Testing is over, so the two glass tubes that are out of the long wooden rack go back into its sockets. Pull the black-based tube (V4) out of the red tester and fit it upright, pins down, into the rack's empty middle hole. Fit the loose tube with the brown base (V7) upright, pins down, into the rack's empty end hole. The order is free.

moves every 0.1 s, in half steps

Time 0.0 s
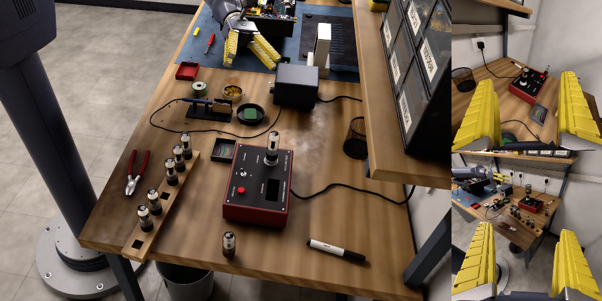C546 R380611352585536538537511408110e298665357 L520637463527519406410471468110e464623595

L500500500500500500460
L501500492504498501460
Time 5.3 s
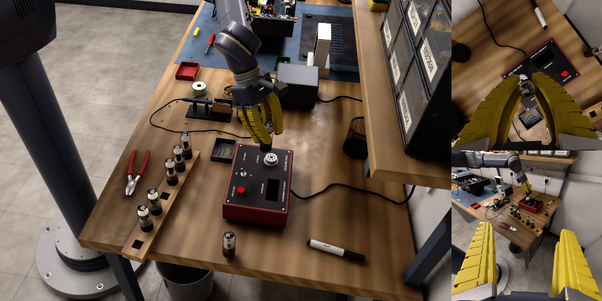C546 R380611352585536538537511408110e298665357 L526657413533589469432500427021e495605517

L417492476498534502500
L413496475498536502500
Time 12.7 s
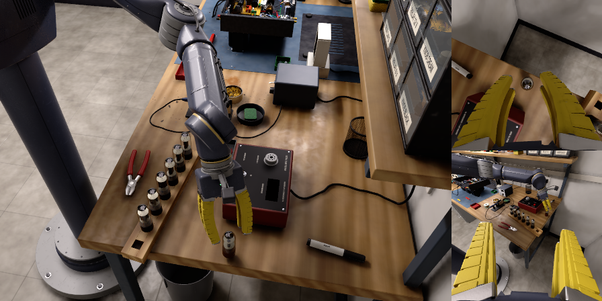C546 R380611352585536538537511408110e298665357 L503676356515589456405500467051e474612466

L503558496500498500479
L500552500
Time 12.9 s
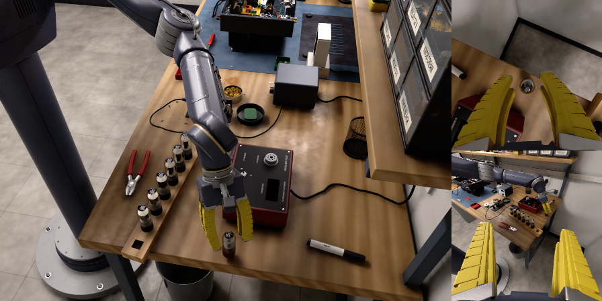C546 R380611352585536538537511408110e298665357 L503682356515589456406499467050e471616464

L500540500
L500520500
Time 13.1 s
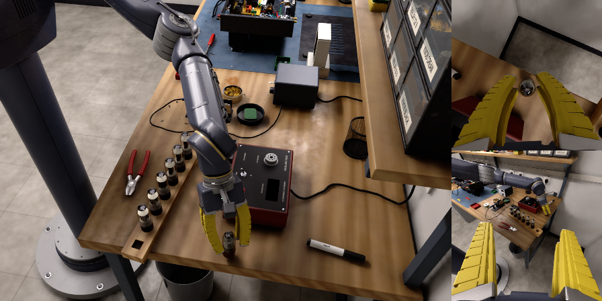C546 R380611352585536538537511408110e298665357 L503686356515589456406500467032e470618463

hold
L500500500
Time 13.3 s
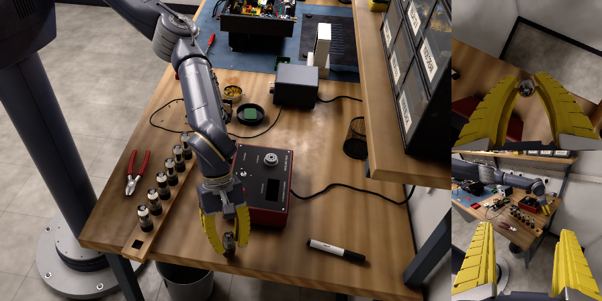C546 R380611352585536538537511408110e298665357 L503686356515588456406500467031e469618463

L502500500500500500482
hold
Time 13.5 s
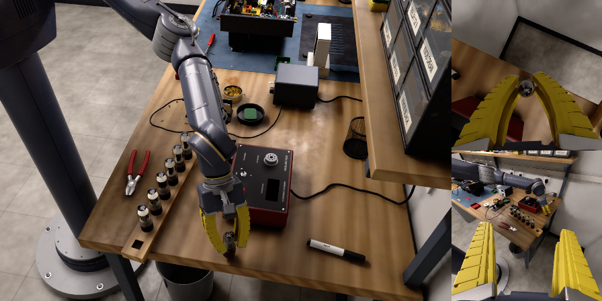C546 R380611352585536538537511408110e298665357 L503686356515588456406500467022e469618463

hold
hold
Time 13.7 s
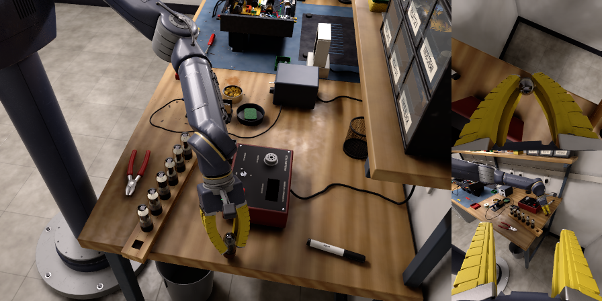C546 R380611352585536538537511408110e298665357 L503686356515588456406500467020e469618463

L500498500
L500480500
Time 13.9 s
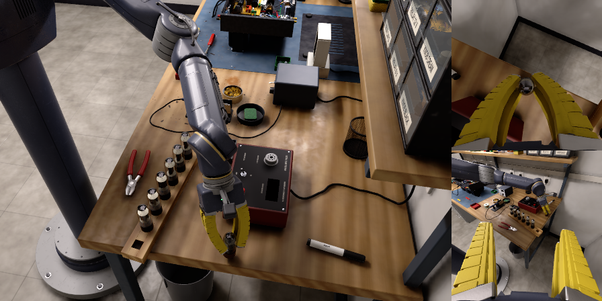C546 R380611352585536538537511408110e298665357 L503686356515589456406500467019e469618463

L500456500
L498428500500500500490
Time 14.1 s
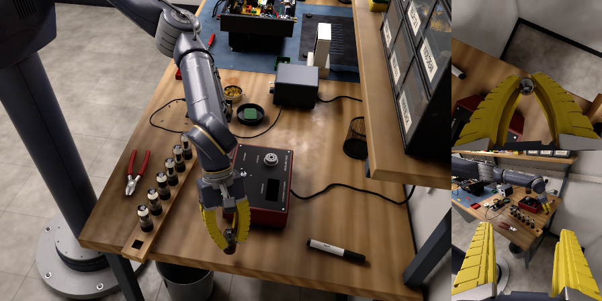C546 R380611352585536538537511408110e298665357 L503680356515588456406500467019e471616464

L492410501500502500500
L471410503500508500500
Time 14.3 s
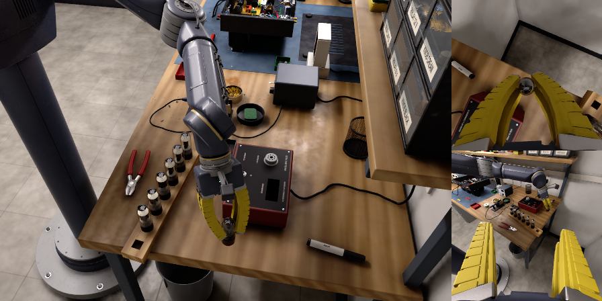C546 R380611352585536538537511408110e298665357 L502669356515588455405500468019e474611466

L442426504500516500500e525470522
L418454506500522500500
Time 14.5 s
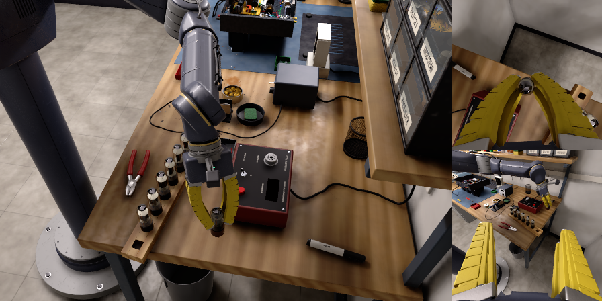C546 R380611352585536538537511408110e298665357 L494662357513588454403501474019e477607469

L401478507500526502500
L395492508502528502500
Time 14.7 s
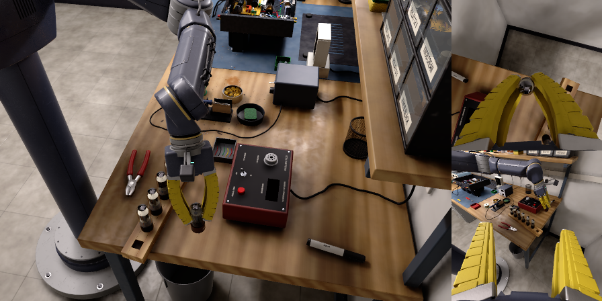C546 R380611352585536538537511408110e298665357 L483660358508588453401500484019e479606471

L393496508502530502500
L393496508500530502500
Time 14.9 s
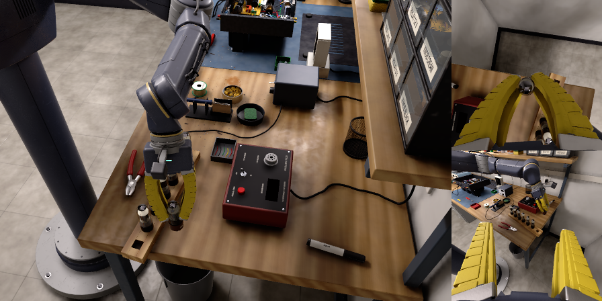C546 R380611352585536538537511408110e298665357 L472660358503588453400500495019e479606472

L395498508500528502500
L397506507500528500500
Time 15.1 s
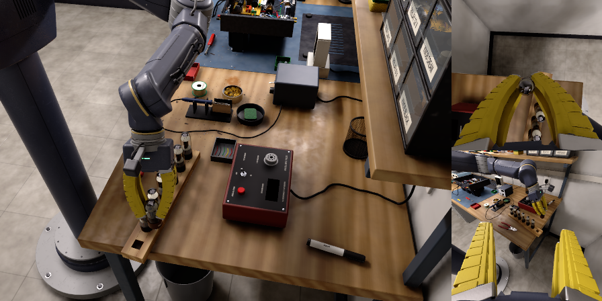C546 R380611352585536538537511408110e298665357 L460660359498588453400500505019e479607472

L406518506502530500500
L438542506502528502500
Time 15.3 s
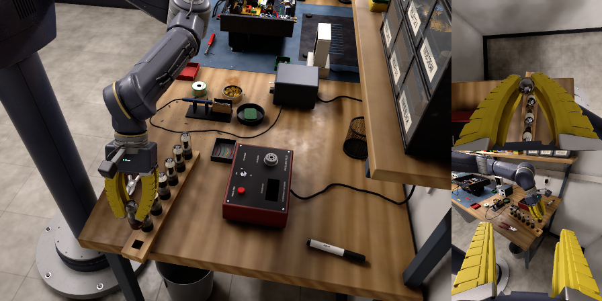C546 R380611352585536538537511408110e298665357 L451662360493588454401501516019e478608471

L473564502500524502500
L494566501
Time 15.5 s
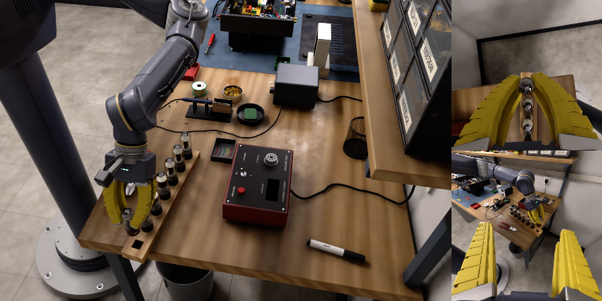C546 R380611352585536538537511408110e298665357 L449670360489588454403500524019e477612471

L500554500500504500500
L500532500
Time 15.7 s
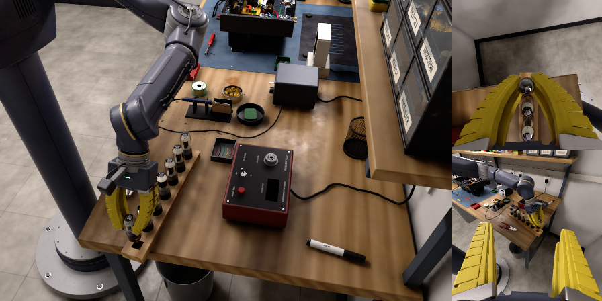C546 R380611352585536538537511408110e298665357 L449675360488588455403500525019e476616471

L500516500
hold
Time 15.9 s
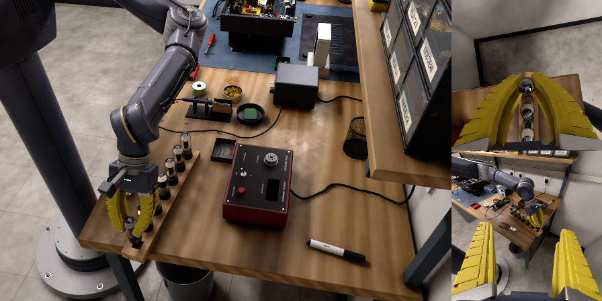C546 R380611352585536538537511408110e298665357 L449676360488588455403500524019e475617471

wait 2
L502502500
L502506502
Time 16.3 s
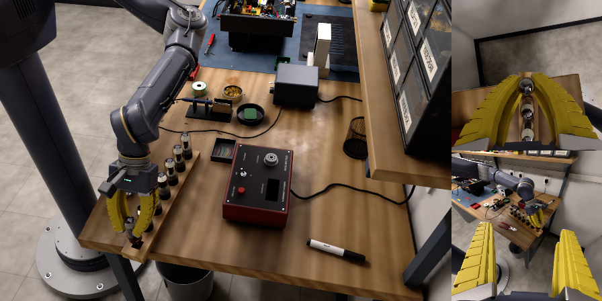C546 R380611352585536538537511408110e298665357 L449676360489588455403500524019e475617471

L500510502498500500500
L500512502
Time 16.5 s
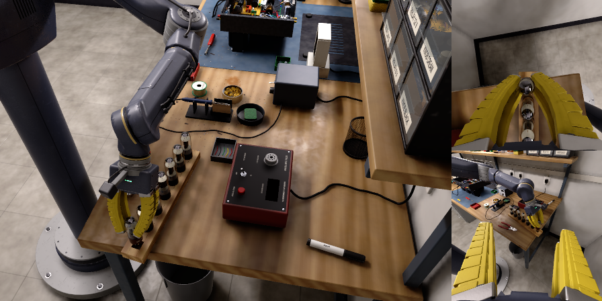C546 R380611352585536538537511408110e298665357 L449677360489588454403500524019e475618471

L500512502
L500512502
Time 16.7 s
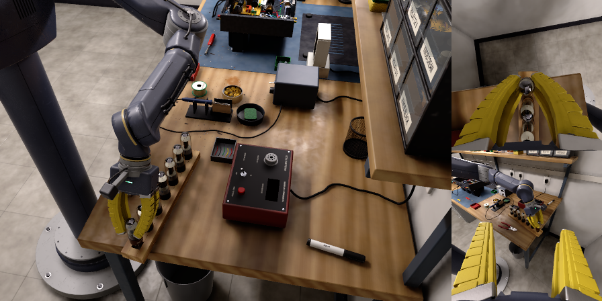C546 R380611352585536538537511408110e298665357 L449679360489588454403500524019e475619472

L500510500
L500510500
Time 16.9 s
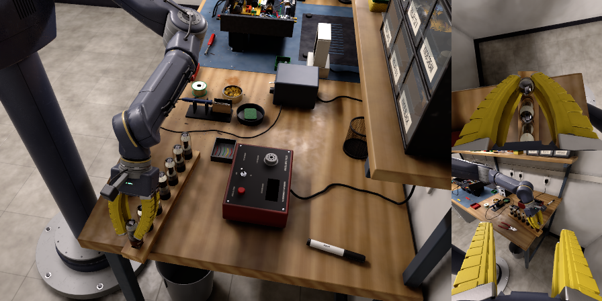C546 R380611352585536538537511408110e298665357 L449680361489588454403500524019e475619472

L500510500
L500512500
